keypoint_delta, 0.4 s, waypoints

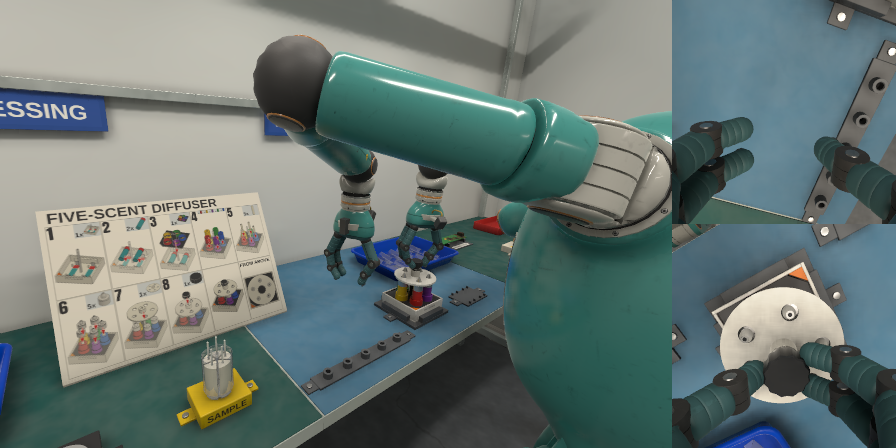R 212 304 745, -5 100 -2, -97 -6 -24, 20, tips 0 -19 145, 12 18 146, -12 18 146. L 46 305 651, 0 100 1, 81 0 -59, 39, tips 0 29 145, 12 -28 146, -12 -28 146. Base. Camera 436, 1 28 96, 100 -5 0

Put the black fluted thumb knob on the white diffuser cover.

R498502492481499489519501535t500525489i500481492m500482493 L501500500495500503502500498t500500500i500500500m500500500 B500500500
